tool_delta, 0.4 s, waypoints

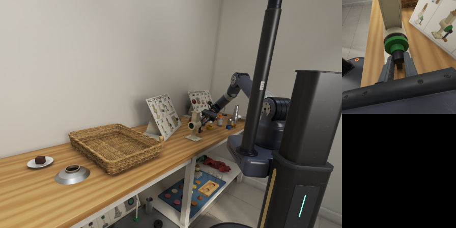R 255 366 1293, -64 48 -60, -75 -19 64, 23. Base. Camera 1252, 2 24 97, 100 -8 0

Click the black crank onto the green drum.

R500500499500500500477 B500500500
